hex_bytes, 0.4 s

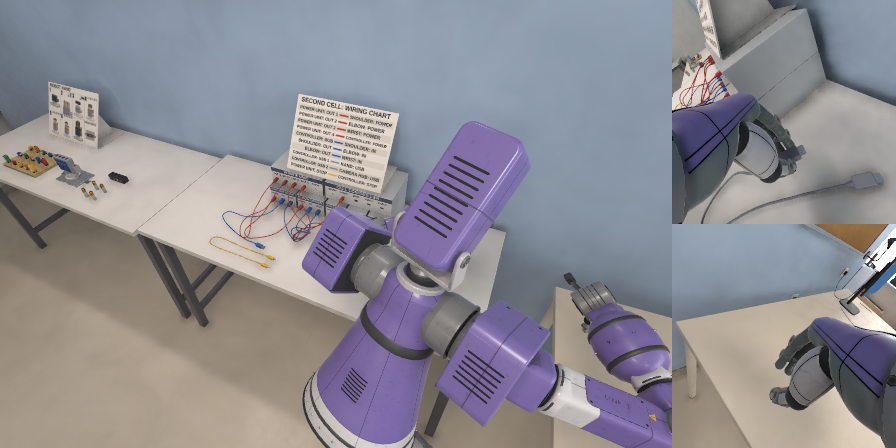R 656 921 540, 1 100 9, 100 -2 9, 25, tips 15 27 124, 24 67 125, 7 66 125, -10 41 66. L 308 1031 1041, 6 99 10, 74 2 -67, 12, tips 15 -32 124, 23 -59 125, 7 -59 125, -10 -42 56. Base. Camera 1113, -2 69 72, 100 3 0

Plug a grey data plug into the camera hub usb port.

800800800800800800BB78008008008008008008008008008008008008008067FE7FB7F17FEFFF8008008008008008008008008008008008006207307F0
